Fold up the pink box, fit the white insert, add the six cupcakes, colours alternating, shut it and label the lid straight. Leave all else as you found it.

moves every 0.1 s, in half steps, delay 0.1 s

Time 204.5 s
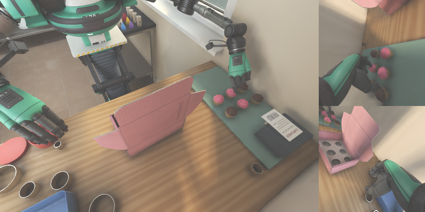C554 R427585299512599493587486452040t515519624i521574626m504574625r487575622l472577609e330571347 L581617366541591490524500597037t515489624i515417625m506457574r490460566l479461560e534570470

L504544500
L502540501
L500536500
L500522500
hold
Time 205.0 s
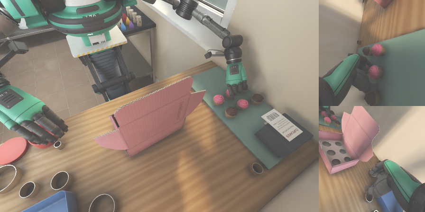C554 R427585299512599493587486452040t515519624i521574626m504574625r487575622l472577609e330571347 L583627366541591490524500597037t515489624i515417625m506457574r490460566l479461560e532574467

hold
hold
Lt500494500i500506500
Lt500488500i500511500
Lt500488500i500512500
Lt500497500i500503500m500500499r500500499l500500499
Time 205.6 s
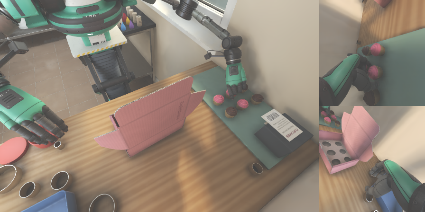C554 R427585299512599493587486452040t515519624i521574626m504574625r487575622l472577609e330571347 L583627366541591490524500597026t515481625i515424625m506457574r490460566l479461560e532574467

Lt500499499i500502499m500500497r500500497l500500497
Lt501494499i501507499
Lm500500497r500500497l501500497
L500500500m500500497r500500497
L500502500t500494499m500500497l500499498
Lm500500497r500499498
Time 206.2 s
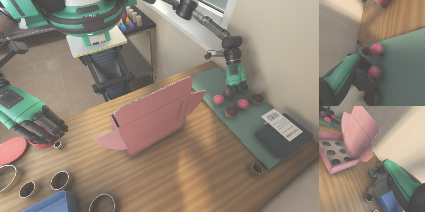C554 R427585299512599493587486452040t515519624i521574626m504574625r487575622l472577609e330571347 L583627366541591490524500597024t515480624i515426625m506457569r490460562l479461556e532574467

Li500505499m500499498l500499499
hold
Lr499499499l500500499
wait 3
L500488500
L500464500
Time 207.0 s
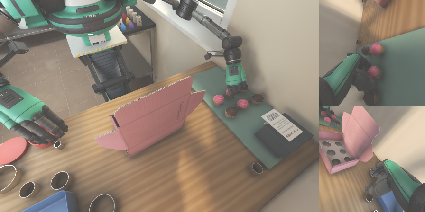C554 R427585299512599493587486452040t515519624i521574626m504574625r487575622l472577609e330571347 L583628366541591490524500597022t515479624i515428625m506456566r490458559l478460554e532575467

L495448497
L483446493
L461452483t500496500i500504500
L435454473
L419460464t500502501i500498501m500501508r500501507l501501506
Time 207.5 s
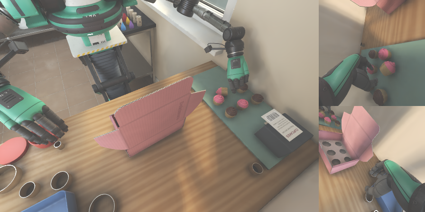C554 R427585299512599493587486452040t515519624i521574626m504574625r487575622l472577609e330571347 L579617364541591490524500597015t515474623i515432624m506456566r490458559l478460554e533571469

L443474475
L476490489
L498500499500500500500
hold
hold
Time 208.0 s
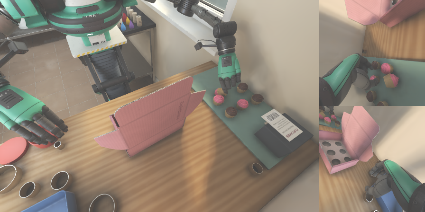C554 R427585299512599493587486452040t515519624i521574626m504574625r487575622l472577609e330571347 L567611359541591490524500597018t515476624i516430625m506457574r490459566l479461560e534571468

hold
L496500495500476500500t500504500i500497500
L493502492500454500500t500510500i500491500
L492502489500442500500t500512500i500488500
L492502489500442500500t500509500
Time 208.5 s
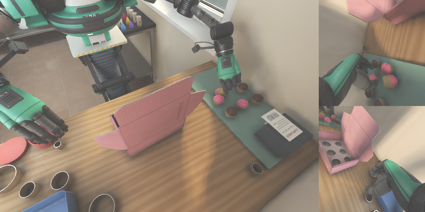C554 R427585299512599493587486452040t515519624i521574626m504574625r487575622l472577609e330571347 L567612359542591497509500600024t515480624i516426626m506457574r490459566l479461560e533572466

L492502489498442499500
L492502489499442497500
L492502489501442498500
L494502490500442500500
L494504490500442500500
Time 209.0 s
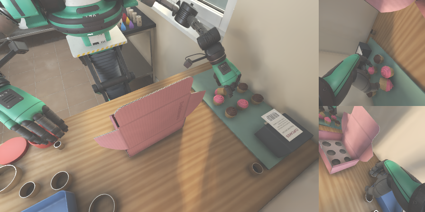C554 R427585299512599493587486452040t515519624i521574626m504574625r487575622l472577609e330571347 L565612357538591518458500591037t515489624i516417626m506457574r490459566l479461560e530580454

L495506493500446500500
L496504495501466498500
hold
hold
L500500500500500500500
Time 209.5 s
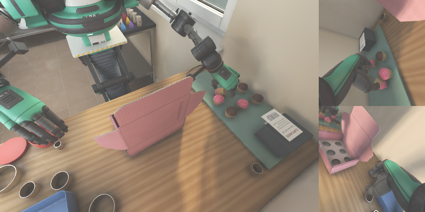C554 R427585298512599493587486452040t515519624i521574626m504574625r487575622l472577609e330571347 L564613356530591530428500570037t515489624i516417626m506457574r490459566l479461560e527583443

L500500500
L500502500
L502520501
L503540502
L503546502
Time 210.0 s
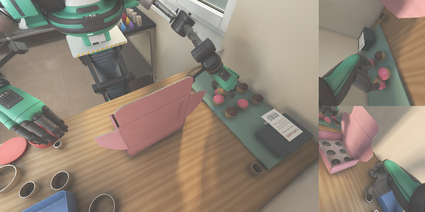C554 R427585298512599493587486452040t515519624i521574626m504574625r487575622l472577609e330571347 L564616356530591530428500570037t515489624i516417626m506457574r490459566l479461560e526584443

L502544501
L500540500
L499536502
L499522502
hold
